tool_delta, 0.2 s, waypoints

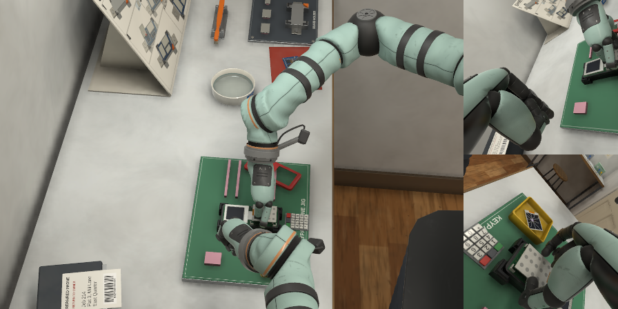R 75 1145 861, 0 100 0, -10 0 -99, 21, tips 14 16 91, 14 62 91, 5 38 54. L 17 1042 707, -13 98 16, 59 21 -78, 0, tips 18 -37 68, 15 -38 104, 5 -37 63. Base. Camera 1185, 1 75 66, 100 -1 0

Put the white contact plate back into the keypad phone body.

R499501503500500501485t500502499i500496498m500500500 L500500500t500500500i500498500m500500500 B500500500
